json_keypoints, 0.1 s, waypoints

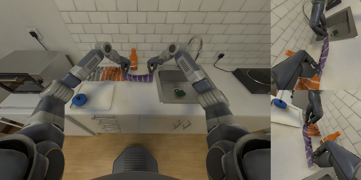R 635 -119 1095, 0 0 -100, 63 78 0, 0, tips 14 40 125, 25 49 125, 5 50 125, -10 43 56, -22 42 51. L 637 68 1097, 0 0 -100, -62 79 0, 0, tips 15 -40 125, 16 -53 126, 6 -45 63, -10 -43 56, -22 -42 51. Base. Head 0 52. Camera 111 0 1540, 62 0 -79, 0 -100 0
{"right": {"points": [634.8, -118.4, 1215.5, 628.9, -126.4, 1095.5, 641.4, -110.8, 1095.5], "thumb": [13.7, 40.4, 125.1], "index": [24.7, 49.0, 125.4], "middle": [5.1, 49.7, 125.3], "ring": [-10.4, 42.6, 56.0], "little": [-21.9, 41.7, 51.1]}, "left": {"points": [637.0, 68.3, 1216.5, 630.9, 76.1, 1096.5, 643.3, 60.4, 1096.5], "thumb": [15.1, -39.5, 125.2], "index": [16.4, -52.8, 126.0], "middle": [6.4, -45.0, 62.6], "ring": [-10.1, -42.7, 56.0], "little": [-21.9, -41.8, 51.1]}, "base": [0.0, 0.0, 0.000], "head": [-0.001, 0.900]}

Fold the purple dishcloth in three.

{"right": {"points": [635.5, -119.2, 1235.5, 628.6, -126.6, 1115.5, 641.6, -110.5, 1115.5], "thumb": [18.4, 72.2, 109.9], "index": [18.8, 34.0, 118.7], "middle": [4.2, 36.7, 117.5], "ring": [-10.6, 42.4, 55.9], "little": [-21.4, 41.2, 51.8]}, "left": {"points": [637.2, 78.2, 1236.5, 630.9, 86.1, 1116.5, 643.3, 70.4, 1116.5], "thumb": [18.3, -70.7, 110.2], "index": [22.9, -21.5, 110.2], "middle": [6.4, -44.7, 63.2], "ring": [-10.2, -43.0, 55.8], "little": [-21.2, -41.1, 51.4]}, "base": [-0.1, 0.5, 0.000], "head": [0.002, 0.897]}
